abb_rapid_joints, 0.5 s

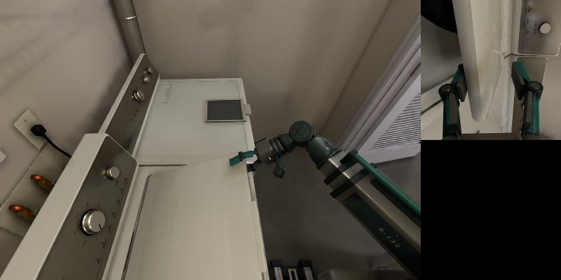R joints -31 97 15 15 53 -75 23, 440 438 1092, -12 82 -55, 0 56 83, 56. Torso joints 669. Base. Camera 33 517 1669, 68 2 -74, 0 -100 -2
MoveAbsJ [-30.9,96.9,14.8,14.8,52.7,-75.4,23.2], vmax, fine, tool0;
g_MoveTo 55.8;
Set_torso [669.5];
Set_base [0.0,0.0,0.0];

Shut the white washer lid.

MoveAbsJ [-24.7,81.7,11.4,11.3,65.5,-75.9,3.0], vmax, fine, tool0;
g_MoveTo 54.9;
Set_base [-0.2,0.0,0.0];
